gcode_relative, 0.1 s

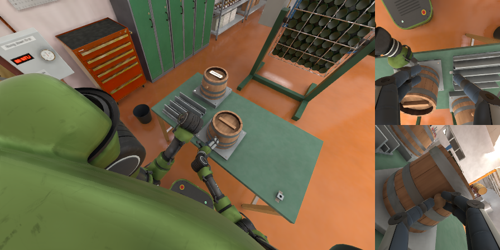R 489 49 125, 97 -20 -9, -3 -51 86, 12, tips 0 -13 143, 12 15 146, -12 16 146. L 403 205 264, 19 -6 -98, 40 92 2, 62, tips 0 40 145, 12 -39 146, -12 -39 147. Base. Camera 91 34 919, 44 25 -86, 50 -87 0

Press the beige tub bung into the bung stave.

T1 G91 G1 X-0.8 Y0.1 Z0.2 A0.0 B0.0 C0.0 S14.0
T1 M100 (thumb) 0.0 -1.6 0.7
T1 M100 (index) 0.0 2.3 0.2
T1 M100 (middle) 0.0 2.3 0.1
T2 G91 G1 X0.0 Y0.0 Z0.0 A0.0 B0.0 C0.0 S62.6
M100 (base) -0.3 -0.1 0.0
